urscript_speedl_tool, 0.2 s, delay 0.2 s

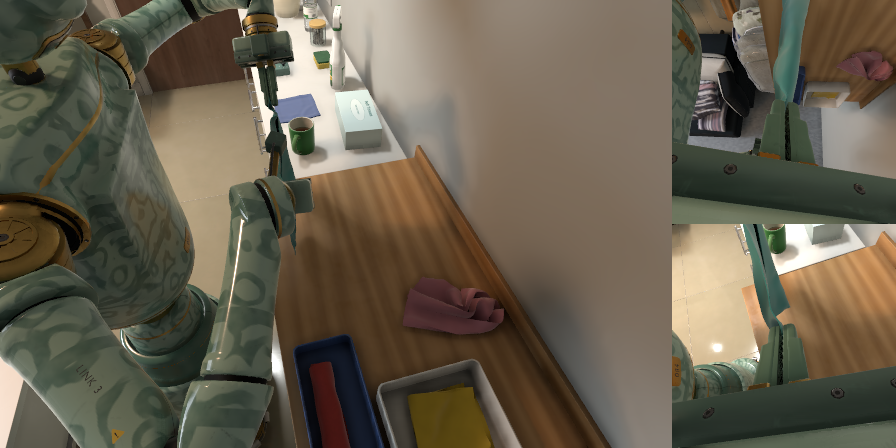R -96 478 478, 0 62 79, 99 -9 7, 2. L -137 430 693, 12 75 -65, 99 -11 5, 2. Base. Camera 767, -1 77 64, 100 1 0

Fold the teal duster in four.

speedl(in_tool([0.017, -0.020, -0.010, 0.05, -0.27, -0.08]), a=5) # right
rq_move(255) # right
speedl(in_tool([0.051, -0.041, 0.030, -0.02, -0.11, -0.09]), a=5) # left
rq_move(255) # left
set_base([0.000, 0.000, 0.00])
